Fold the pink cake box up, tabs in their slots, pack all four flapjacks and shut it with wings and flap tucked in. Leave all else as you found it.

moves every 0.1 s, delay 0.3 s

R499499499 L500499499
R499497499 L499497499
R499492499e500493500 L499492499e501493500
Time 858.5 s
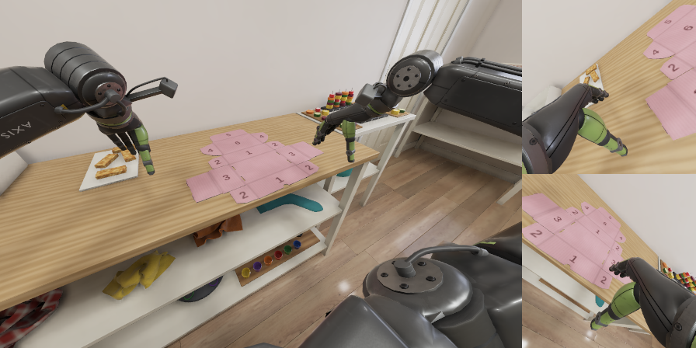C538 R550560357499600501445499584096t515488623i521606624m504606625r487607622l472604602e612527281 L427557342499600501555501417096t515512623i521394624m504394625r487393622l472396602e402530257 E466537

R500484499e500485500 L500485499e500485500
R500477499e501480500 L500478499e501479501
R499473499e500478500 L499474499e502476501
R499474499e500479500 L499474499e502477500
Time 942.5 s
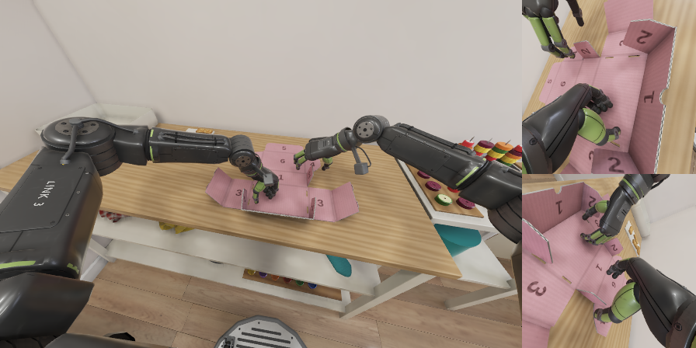C544 R544600366506593537402500517068t515507624i524589626m506590625r490540566l479539559e607556284 L501617345483598488420480444041t515481624i521425625m504425625r488424622l472422609e420545315 E508543

R502507504t500509500i500488500m500488500
R502507504t500508500i500487500m500488500
R502507503t500509500i500487500m500488500
R501507503t500510500i500487500m500488500
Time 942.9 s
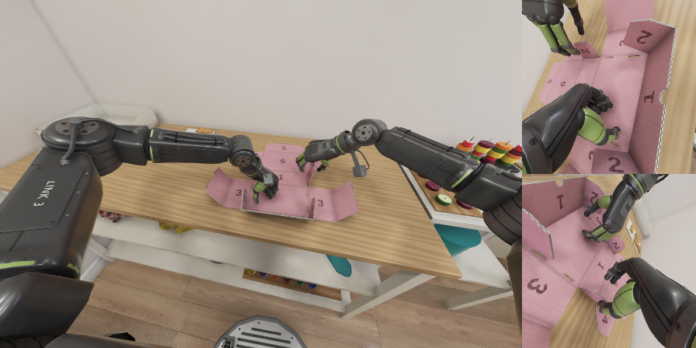C544 R545603367506593537402500517037t515522624i524574626m506574625r490540566l479539559e606558284 L501617345483598488420480444041t515481624i521425625m504425625r488424622l472422609e420545315 E508543

R501506503t500509500i500493500m500495500
R501505503t500504500i500495500m500494500
R500505502t500500499i499498499m500499499
R500506502t500505498i499495498m500495498r500500499
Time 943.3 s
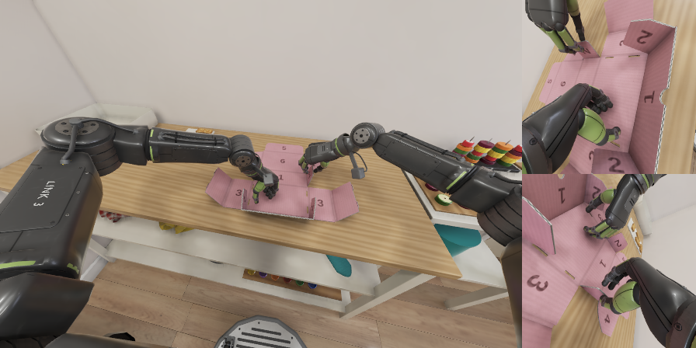C544 R546605368506593537402500517011t515533625i524559626m506560626r490540566l479539559e605560285 L501617345483598488420480444041t515481624i521425625m504425625r488424622l472422609e420545315 E508543

R501506503t500501500i500499500m500499500r500499500
R501505503t501507498i500497499m500497499r500500499
R501505503t501512496i499495498m500495498r500500497l500500498
R501505503t502517494i498492497m499492497
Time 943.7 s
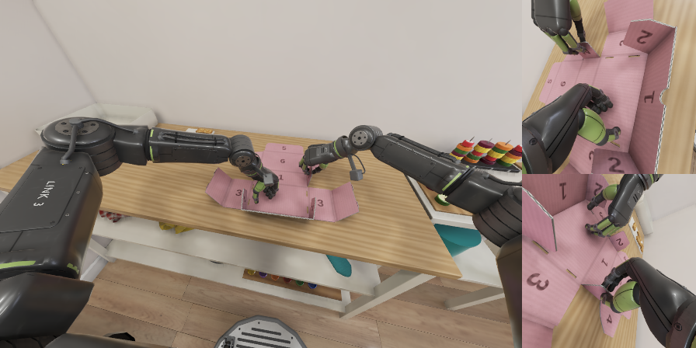C544 R546608369506593537402500517004t515537624i523555625m506557624r490540566l479539559e605561285 L501617345483598488420480444041t515481624i521425625m504425625r488424622l472422609e420545315 E508543

R501506502t501511496m499495498r500500497l501500497
R501506503t501511496r500500497
Rt501509497i499494498m500496498r500500497l501500498
R502506503t501512495i499493497m500495497r500500497l500500498
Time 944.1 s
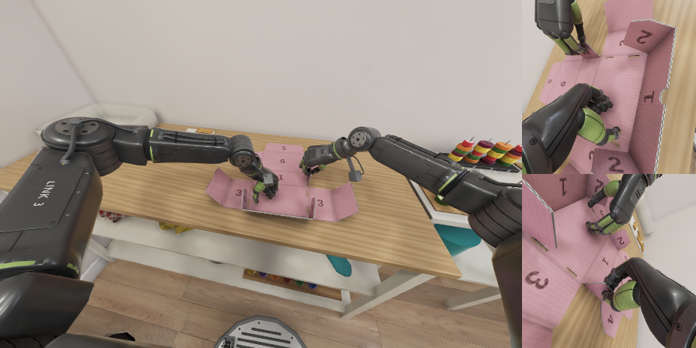C544 R546609370506592538402499517000t515541623i523554624m506554624r490540562l479539556e604562286 L501617345483598489420480444041t515481624i521425625m504425625r488424622l472422609e420545315 E508543

Rt501513495i499492497r500500497l500500498
Rt501514495m500494498l500500498
Rr500501498l500501498
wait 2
Rm499494497r499501499l500501499 Li502477499
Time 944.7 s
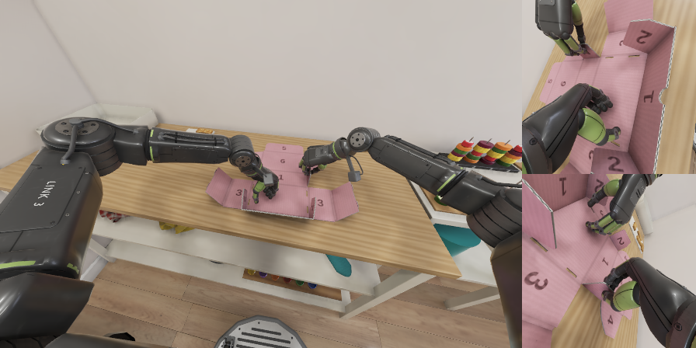C544 R546609370506592538402499517000t515541623i524554624m506554624r491540558l479540552e604562286 L501617345483598489420480444041t515481624i521424625m504425625r488424622l472422609e420545315 E508543

hold
hold
Rr500501499l500501499
Li501478500
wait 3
Li501479500
hold
Li501480501
hold
hold
R502504500501500499500 Li501480500
R501503498502500499500
R500501494503500499500
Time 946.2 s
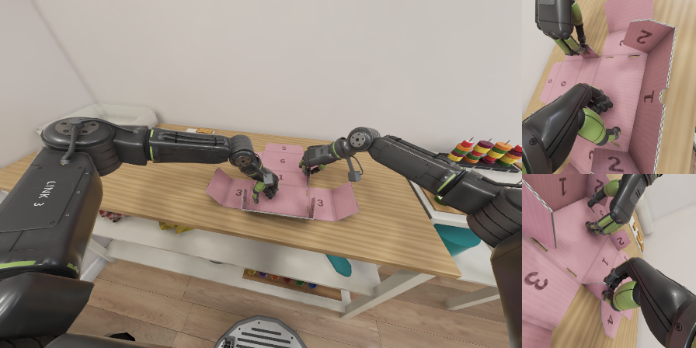C544 R546609370506592538401499517000t515541623i524553624m506554624r490542556l478542551e604562286 L501617345483598489420480444041t515481624i521425626m504425625r488424622l472422609e420545315 E508543

R499498491503500499500
R498497487504500499500
R497497485505500499500 Li501478500m500499500
R496498483505499499500 Li501477500
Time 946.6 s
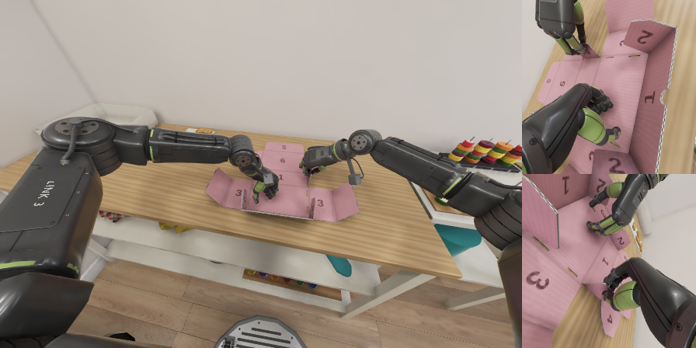C544 R545608368507590542402500517000t515540623i524554625m506554624r490542556l478542551e607561283 L501617345483598488420480444040t515481624i521426625m504426625r488424622l472422609e420545315 E508543

R496499482505499499500t504515494i498490496m500493497r500501500e512495488
R496500481505500499500 Li500477500
R495502481505500499500
R495504481504500499500
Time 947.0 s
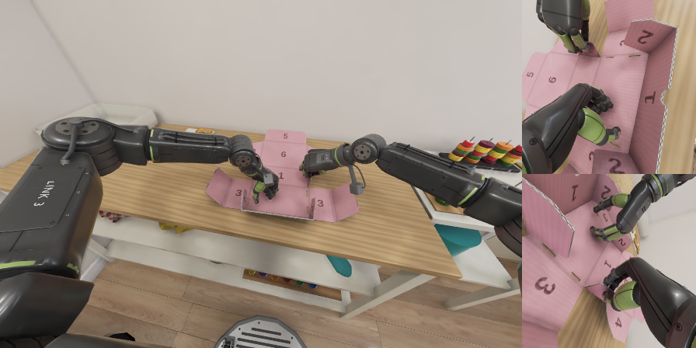C544 R544607362508586550401499517000t513540623i524553625m506553624r490542556l478542551e611560278 L501617345483598488420479444040t515481624i521426625m504425625r488424622l472422609e420545315 E508543

R496506482504500499500t506517494m500495498 Lm500499501
R496508484504500499500
R497509485504499499500 Lm500499501
R497510487503499499500
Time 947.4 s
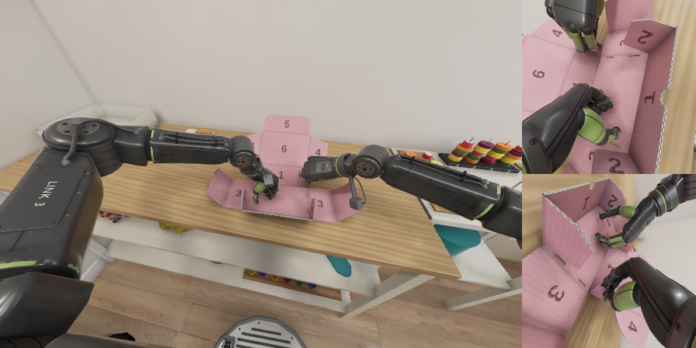C544 R543608356510581558402499517000t513540623i524553624m506553623r490543556l478542551e615561274 L501617345483598488420480444041t515481624i521426625m504425625r488424622l472422609e420545315 E508543

R497510489503500499500 Li500477501m500498501
R497510491502500500500t507517493i497491496
R498509493502500500500
R499510497 Li500477500
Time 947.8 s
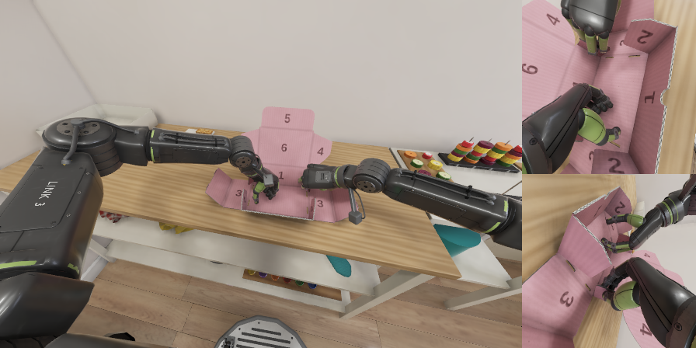C544 R542610352511577562401500517000t513540623i525553625m507553624r490543556l478542551e617563271 L501617345483598489420480444041t515481624i521426625m504425625r488424622l472422609e420545315 E508543

R499512499 Lm500499500
R500513500
R501514501
R501512502 Lm500501500
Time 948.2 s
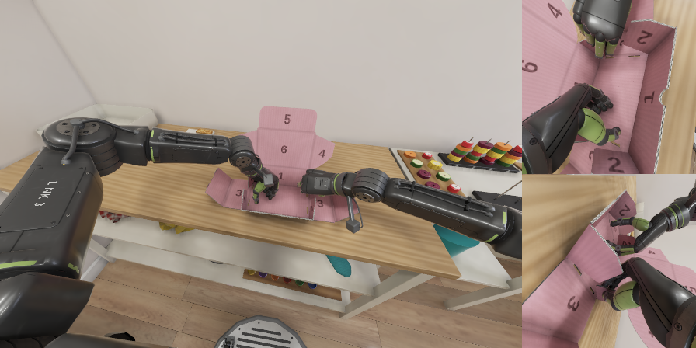C544 R541613351510575565401499517000t514540623i524553625m507553624r490543556l478542551e618566271 L501617345483598489420480444042t515481624i521425626m504424626r488424622l472422609e420545315 E508543

Li501478499
R502507504i497489496
hold
hold
